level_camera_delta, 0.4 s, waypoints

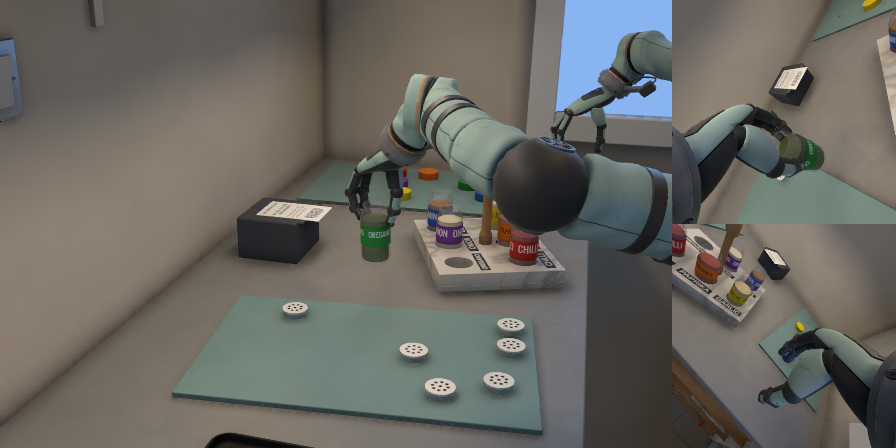R 462 384 1463, 0 100 0, -99 0 15, 54, tips 13 6 105, 20 72 105, 5 73 105. L 57 386 1084, -1 100 0, 74 1 -67, 36, tips 13 -15 104, 21 -63 105, 5 -65 105. Base. Camera 530, 0 35 94, 100 1 0

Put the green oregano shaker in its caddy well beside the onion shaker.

R500499500500500500501t500499500i500500500m500500500 L583510549500504499485t501480495i499509498m500513497 B500500500
